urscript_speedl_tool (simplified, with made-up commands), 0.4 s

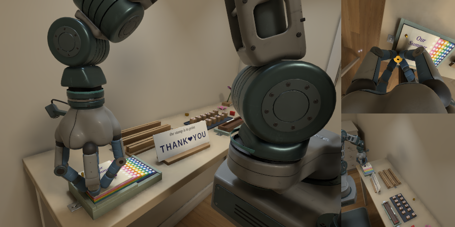R -143 246 326, 1 100 0, 94 -1 35, 16, tips 0 -17 157, 17 0 157, 0 17 158, -17 0 158. Base. Camera 1106, 1 29 96, 100 -4 0

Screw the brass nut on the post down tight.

speedl(in_tool([-0.002, 0.000, 0.001, 0.01, -0.01, 0.56]), a=5)
rq_move(254)
set_thumb([0.000, -0.004, 0.003])
set_index([0.005, 0.000, 0.002])
set_middle([0.000, 0.007, 0.003])
set_ring([-0.006, 0.000, 0.003])
set_base([0.000, 0.000, 0.000])
